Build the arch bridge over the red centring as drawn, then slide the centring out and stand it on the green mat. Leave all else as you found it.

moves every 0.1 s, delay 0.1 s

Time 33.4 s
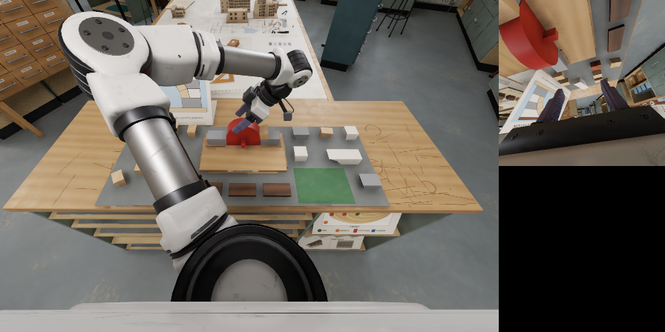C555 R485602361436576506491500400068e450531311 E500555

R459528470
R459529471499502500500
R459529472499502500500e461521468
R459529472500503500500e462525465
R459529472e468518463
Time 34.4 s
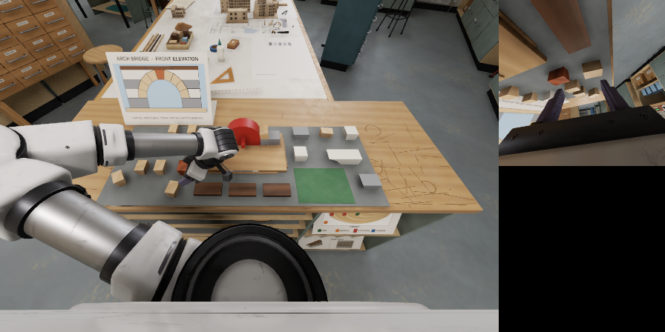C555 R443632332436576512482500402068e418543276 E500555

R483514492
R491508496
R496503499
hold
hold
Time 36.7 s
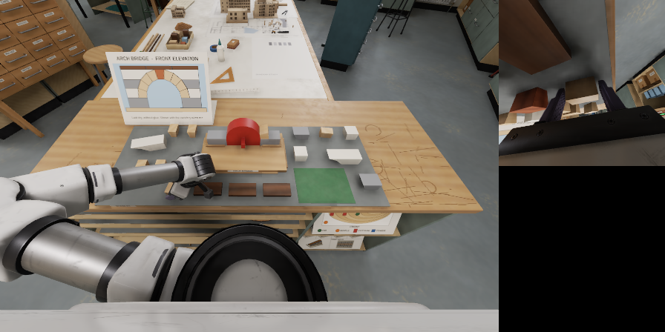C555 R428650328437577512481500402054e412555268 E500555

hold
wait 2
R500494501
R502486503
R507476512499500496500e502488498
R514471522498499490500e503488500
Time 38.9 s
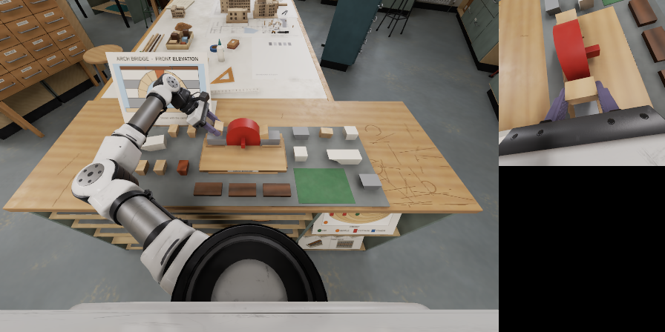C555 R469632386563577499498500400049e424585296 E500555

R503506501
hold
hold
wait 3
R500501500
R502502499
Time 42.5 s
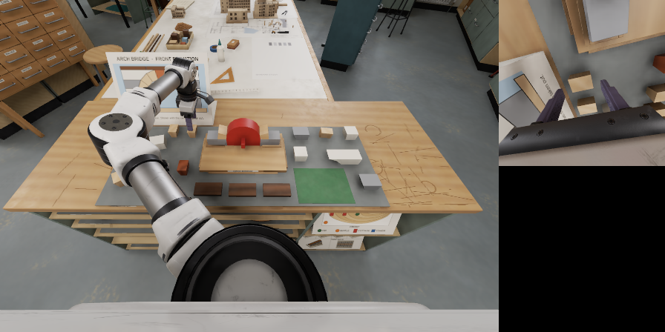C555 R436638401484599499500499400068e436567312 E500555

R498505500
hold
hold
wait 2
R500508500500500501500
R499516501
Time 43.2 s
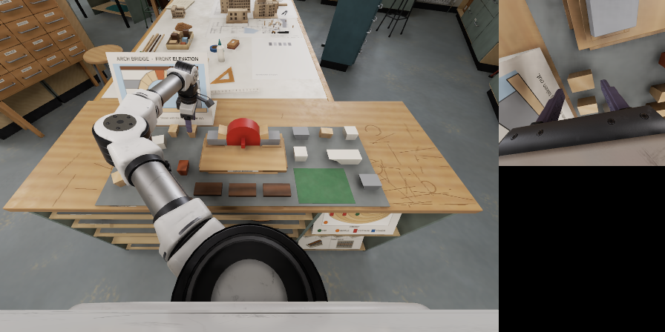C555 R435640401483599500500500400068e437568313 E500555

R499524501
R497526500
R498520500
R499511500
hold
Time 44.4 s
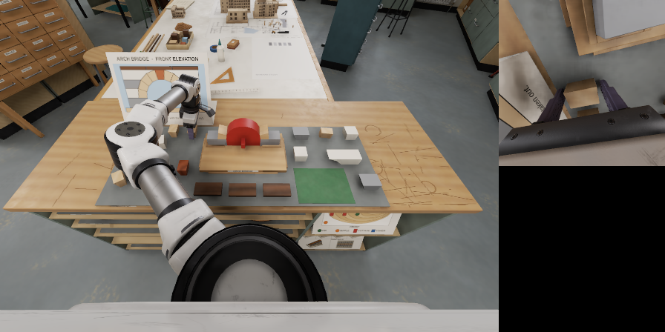C555 R434651402482598500499500400058e438574314 E500555

hold
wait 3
R500493500
R502484500500500499500
R508470497500500494500
R515461494500500487500
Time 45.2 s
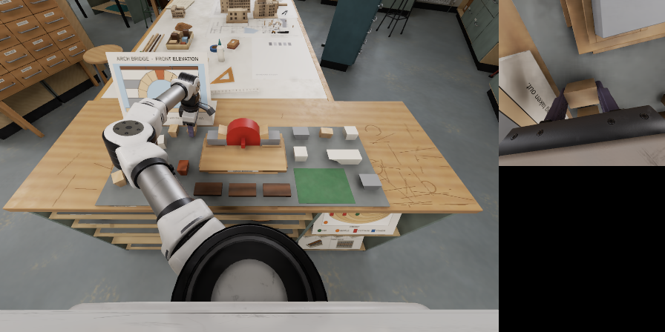C555 R435648402482598500499500400049e437572314 E500555

R523459490500500478500
R532462488500500471500
R537468486500500467500
R539472484499500466500
R541478483499500465500
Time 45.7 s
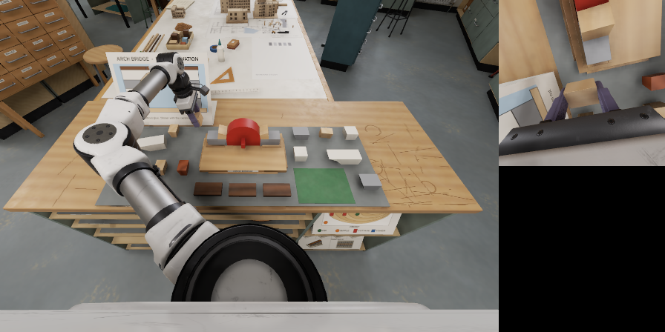C555 R448629397521598500500500400049e430569307 E500555

R543482482500500466500
R544492482500501468500
R542500483499501471500
R532508488499500479500
R519512494500500489500
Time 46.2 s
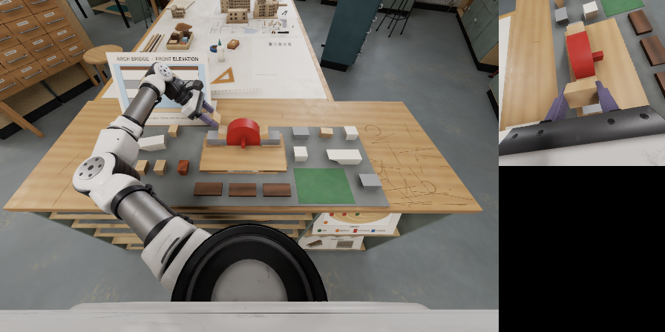C555 R469623388569572499499500400049e425584299 E500555

R508509498500500495500
R504506499
hold
hold
hold
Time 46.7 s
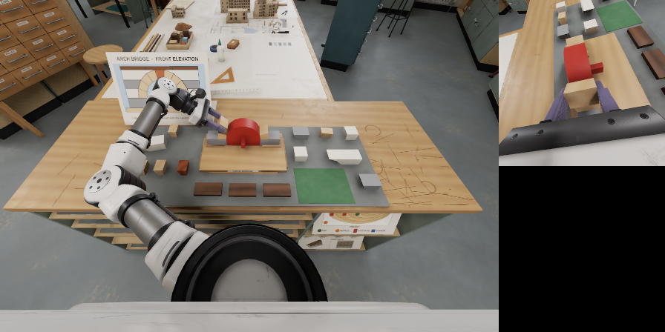C555 R474626386577564499499500400049e425591297 E500555

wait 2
R500501500
R502502500
R503504500501500501500
R503504500
R501504500
R501504500
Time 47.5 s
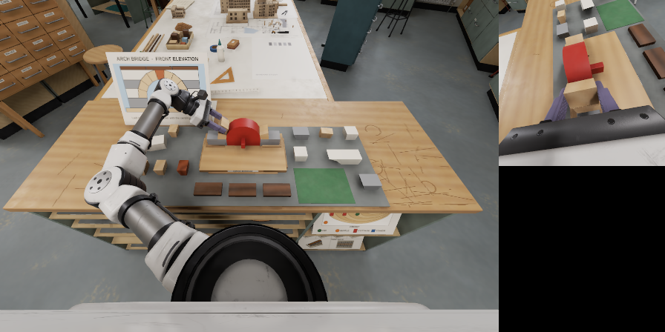C555 R475628386576565500499500400049e425591297 E500555

R501504500
R501503500
R500502500500500500515
hold
hold
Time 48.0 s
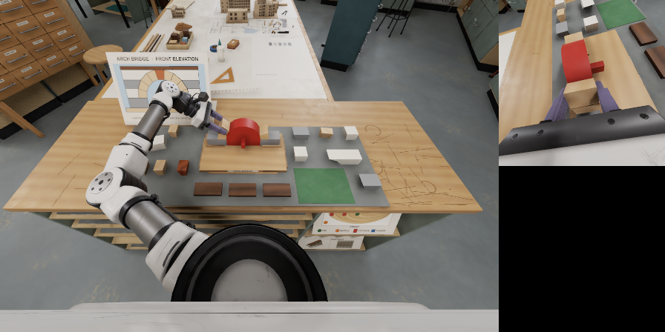C555 R476629386576565500499501400049e425592297 E500555

hold
hold
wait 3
R495495500
R487489499500500500504
R474481498500500501500
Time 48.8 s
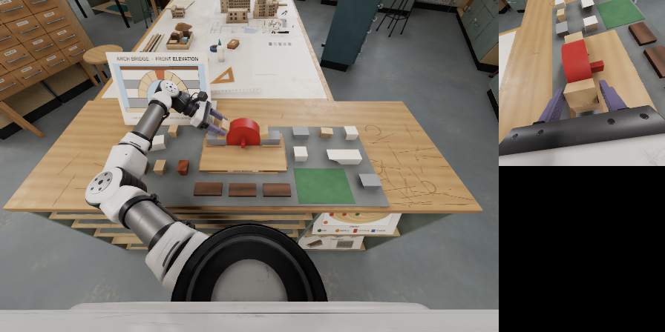C555 R474628386576565500499500400064e425592296 E500555

R463477494500500502500
R454482487500500505500
R450492479500500507500
R450502473500500508500
R450510471500500508500
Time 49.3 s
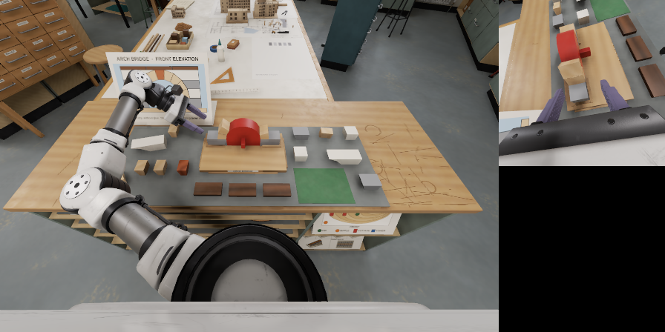C555 R453621380571570500499501400068e421585292 E500555

R451514470500500509500
R451515470500500510500
R451515470500500510500
R451516470499500510500e491494476
R452518471499500509500e492493478
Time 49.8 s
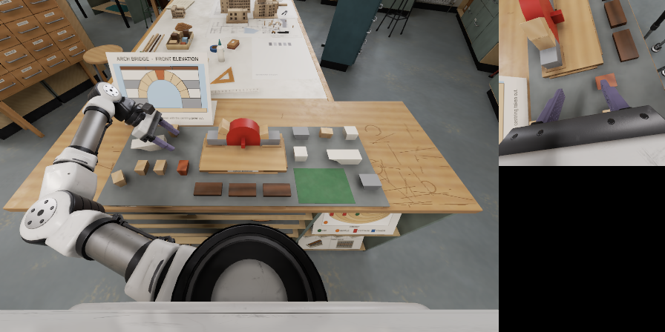C555 R428628364559581500500501400068e414583278 E500555

R455520472500500508500
R464520476500500506500
R475519481500500504500
R488515489
R496510495
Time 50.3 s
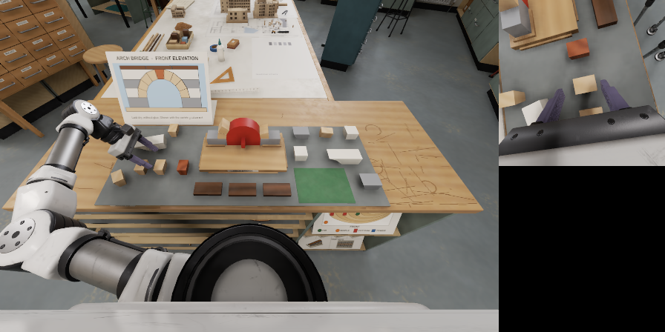C555 R410637352550587500500501400068e411582268 E500555

hold
hold
R501500500
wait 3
R502505500
R504510500
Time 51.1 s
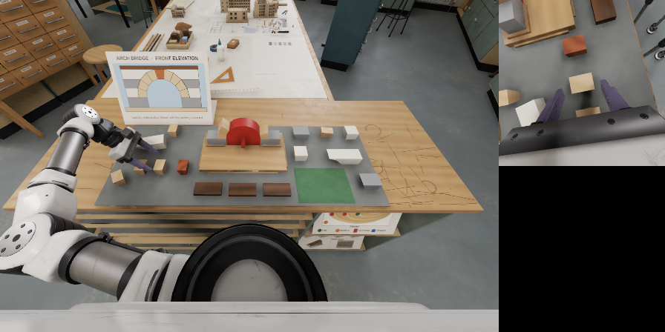C555 R409639352550587500500500400068e411583267 E500555

R506518501
R508523501499500500500
R508522500
R506517500
R503510500
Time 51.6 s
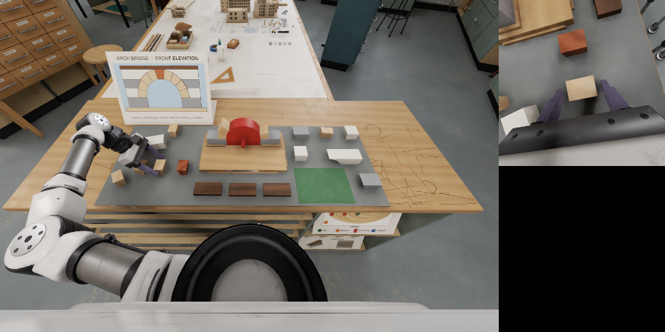C555 R413647352550587499499499400068e411588267 E500555

R501506500
hold
hold
R500500500500500500472
hold
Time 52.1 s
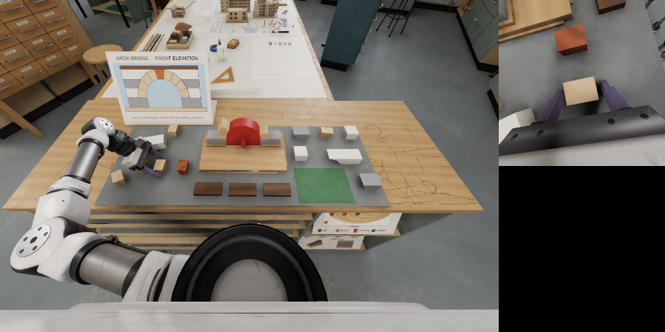C555 R413650352550587499499500400068e412589267 E500555

hold
hold
hold
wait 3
R502493500
R504484501500500501500
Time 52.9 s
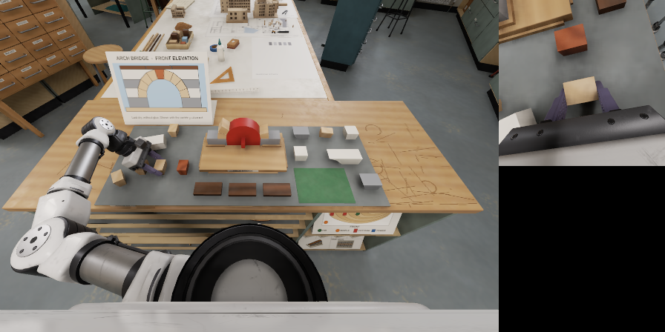C555 R413650352550587499499500400049e412589267 E500555

R511471504500500502500
R519462507500500504500
R528459510500500507500
R533460511500500510500
R537463513500500511500
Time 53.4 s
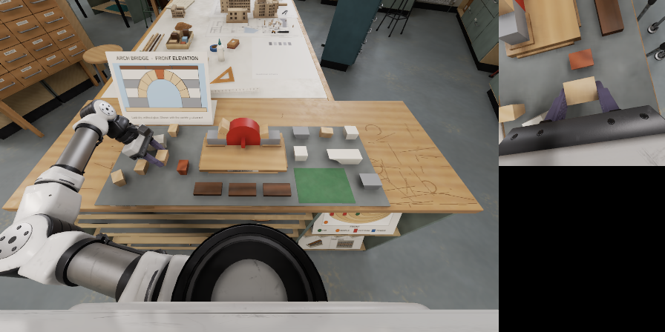C555 R421636354544590499500500400049e410581266 E500555

R539466514500500512500
R540468515500500513500
R541469515500501514500
R543472515500501515500
R545475515500500516500
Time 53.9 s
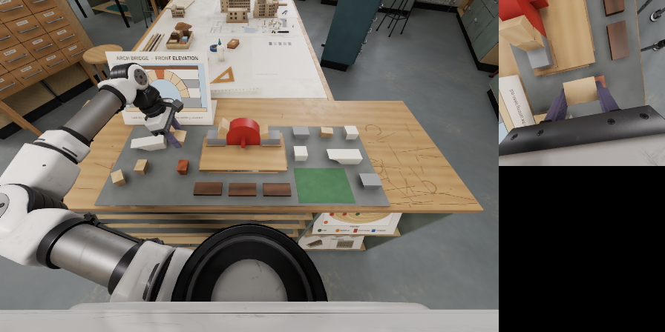C555 R440618361523597499499499400049e412565273 E500555

R546480516501500516500
R547483517500500516500
R548489517500500516500
R549493518500500516500
R549500518501501516500
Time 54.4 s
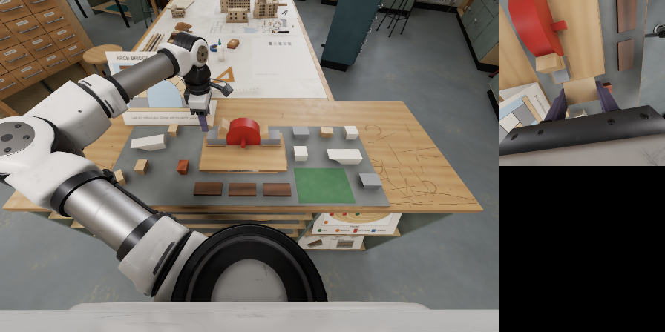C555 R464609370494600499500499400049e423549292 E500555

R549504518501500515500
R548510517500500515500
R548514516500500514500
R547518517500500514500
R546520516500500513500
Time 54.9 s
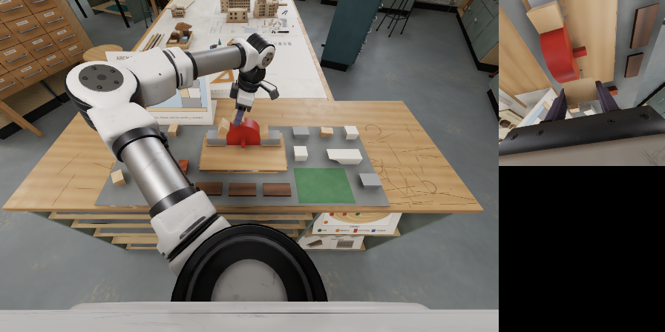C555 R489612379467594499499499400049e446544315 E500555

R543523515501501511500
R538524513501501509500
R525522510500500506500
R514518506500500503500
R505512503
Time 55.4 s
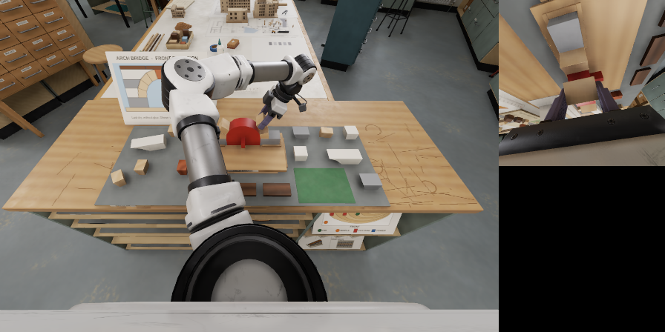C555 R509623386450587500499499400049e470551330 E500555

R502506501
hold
hold
R500500500
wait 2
R499501500
R498503500
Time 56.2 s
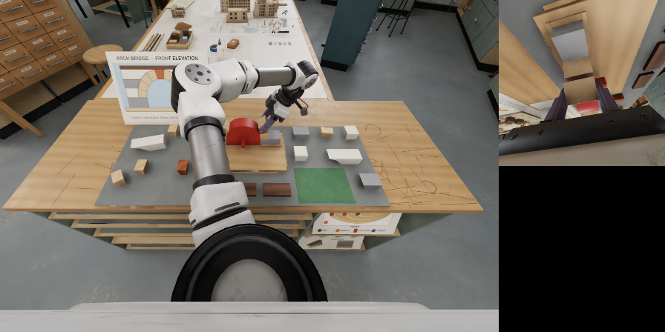C555 R510626387450586500499499400049e472553331 E500555

R497504500
R497505500
R497505500
R498504500
R499502500500500500515
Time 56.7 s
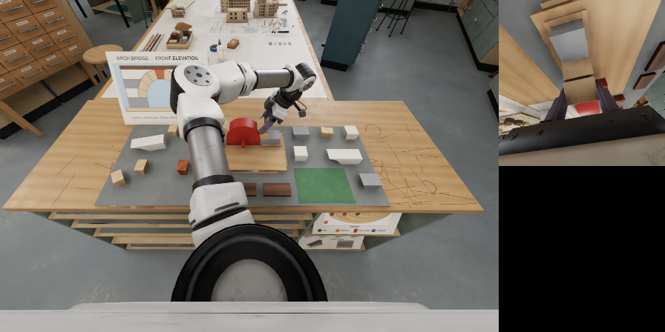C555 R509628387450586500499499400049e471554331 E500555

hold
hold
hold
hold
hold
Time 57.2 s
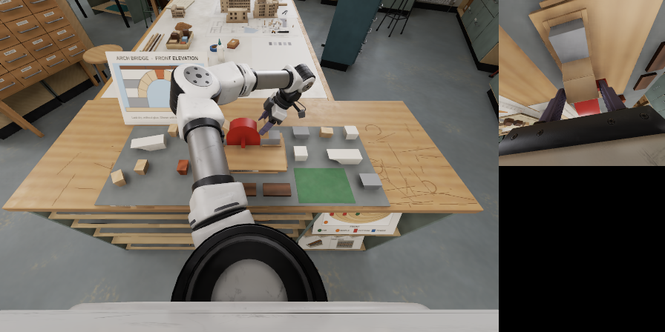C555 R509629387450587500499499400064e471554331 E500555

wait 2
R505494500
R512488500500499500504
R527482501501495498500
R540482501501490494500
R550488501501482489500
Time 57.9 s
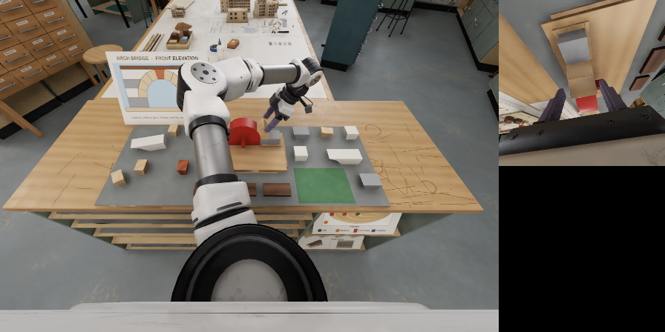C555 R516624387452588498504500400064e475553332 E500555

R553497501502475485500
R551504502505471483500
R548507503507470483500
R545509504508470484500
R543510505509471484500
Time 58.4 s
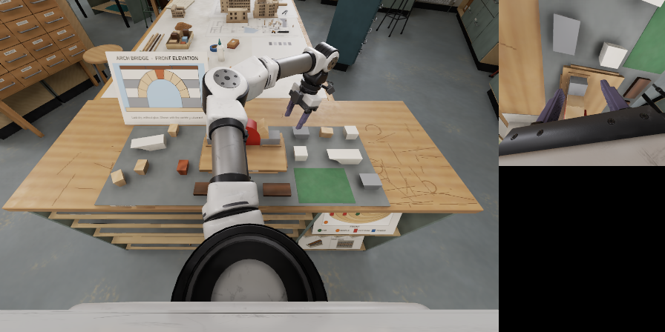C555 R542623388480597489548500412068e485558335 E500555

R542511506512471486500
R541511506513471487500
R542512507515471488500
R541513509515471489500
R543515509516471492500e516505502
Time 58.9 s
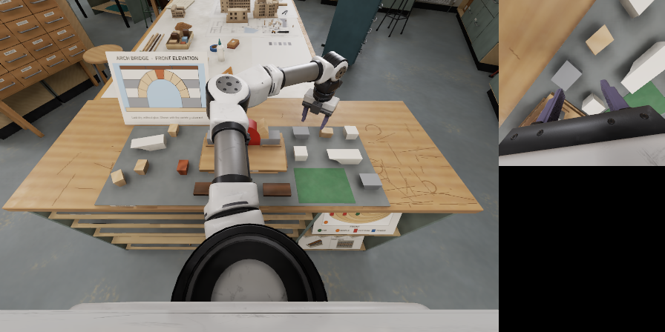C555 R563629391504600508586501448068e487562336 E500555

R543517510516472494500e524506502
R538518510514477496500
R529518510511483497500
R517514507507491499500
R508509504
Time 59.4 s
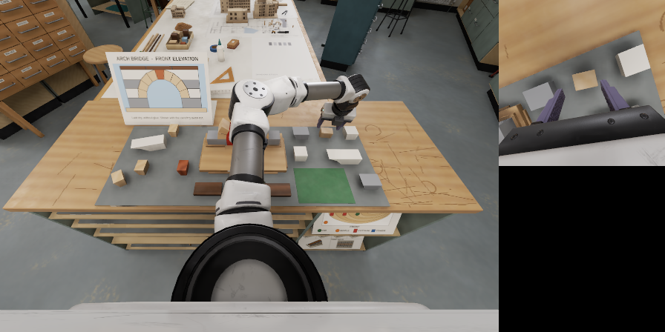C555 R582638396505595532599500486068e499565337 E500555

hold
R500502500
hold
hold
hold
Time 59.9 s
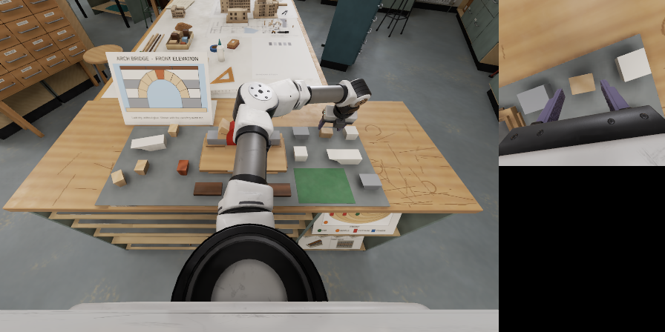C555 R583640397504594533599501487068e502567337 E500555

R500507502
R500515503
R500524504
R500525505
R501520504
R501510503
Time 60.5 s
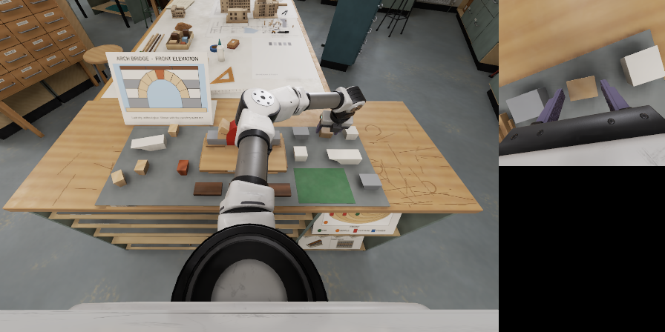C555 R583648398504594533599501487068e503571337 E500555

R500504501
hold
R500500500
R500500500500501500472
hold
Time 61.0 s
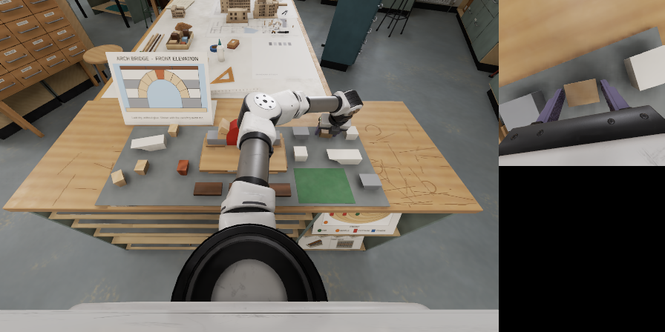C555 R583651399504594533599501487068e504573337 E500555

hold
hold
hold
hold
hold
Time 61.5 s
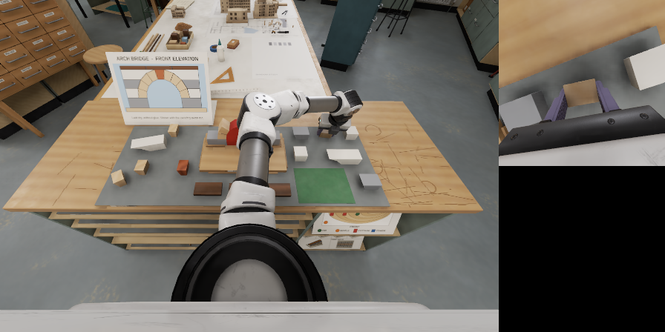C555 R583651399504594533599500486049e504573337 E500555

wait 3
R499493500
R496485499
R487474498499503500500
R477467495496508501500
R466465494492516502500
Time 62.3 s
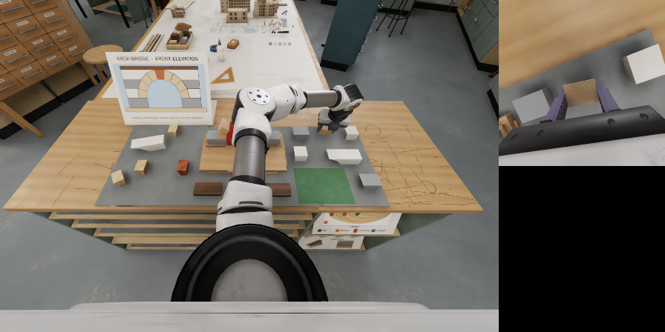C555 R579643398505594533599501483049e501570337 E500555

R459468492489522503500
R454473491488526504500
R452476490487528506500
R452479489487529508500
R452481490488530509500
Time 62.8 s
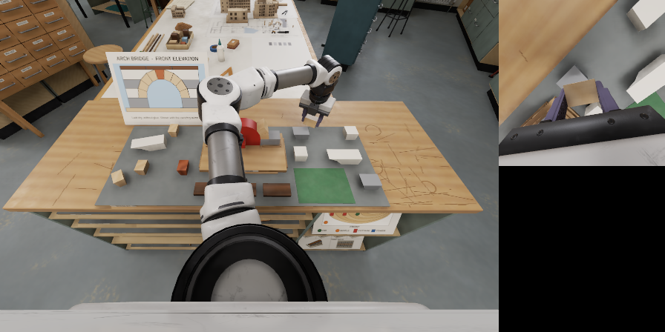C555 R558629394507599511583500445049e482562335 E500555

R451483491489530511500
R450483492490530512500
R450483492491530513500
R448483493493529513500
R446484493495529513500
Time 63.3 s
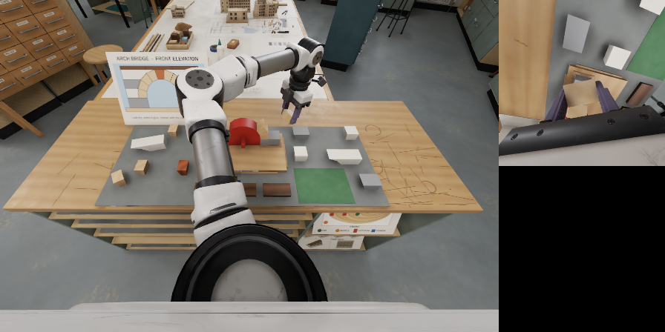C555 R533620389488599495544501410049e474557332 E500555

R444487494496528513500
R448495494497524512500
R455504496498519511500
R470511497499513507500
R485514499499507504500
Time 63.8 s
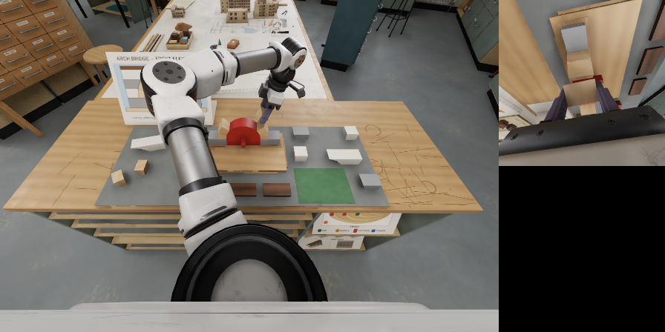C555 R507617387467594499503500400049e462550327 E500555

R495511499
R499507500
hold
R500501500
hold
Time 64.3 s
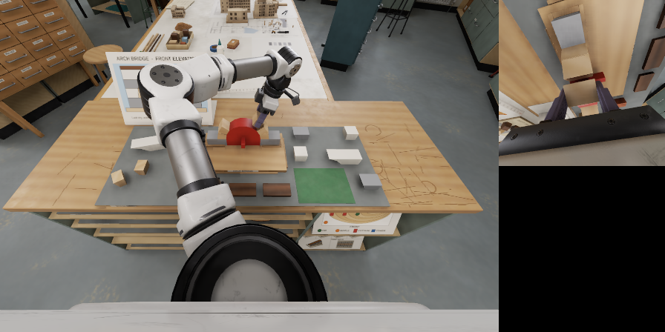C555 R505621386465594500500500400049e460551326 E500555

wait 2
R500501500
R500503500501500501500
R500505500
R500506500
R500506500
R500504500
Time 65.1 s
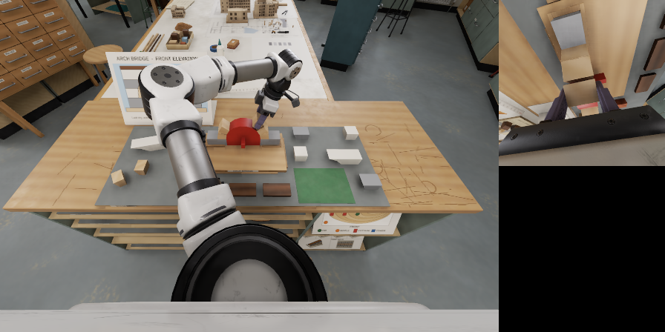C555 R505623386464593501500501400049e460552326 E500555

R500502500500500500515
hold
hold
hold
hold
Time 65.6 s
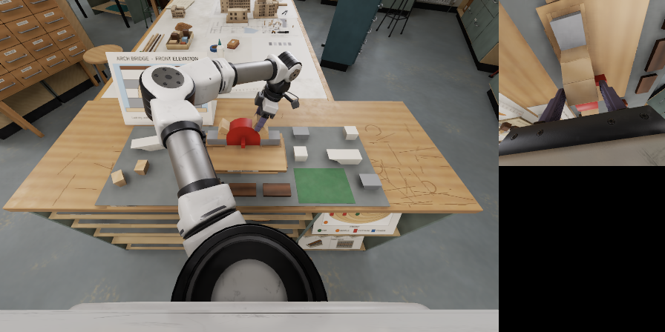C555 R505624386464593501500501400064e460552327 E500555

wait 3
R501493500
R501485500500500500504
R497472502
R489464503
R475467506
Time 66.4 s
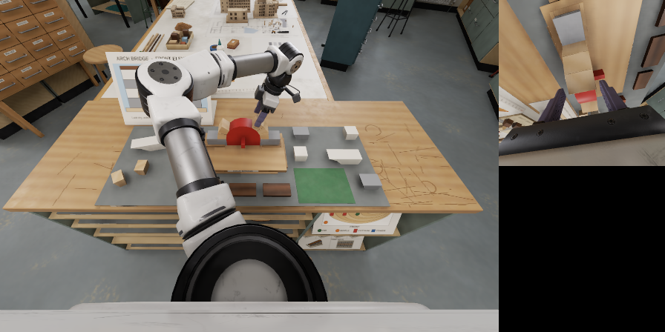C555 R504616387464593501500501400065e460549326 E500555

R461479508
R451493510
R447503510
R446510509
R448514509
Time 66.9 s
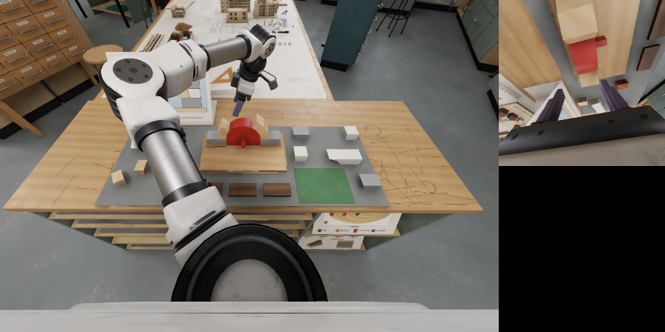C555 R483610391465594500500500400068e451545319 E500555

R449517509
R449519509
R449520509500500500500
R450520509
R450520509
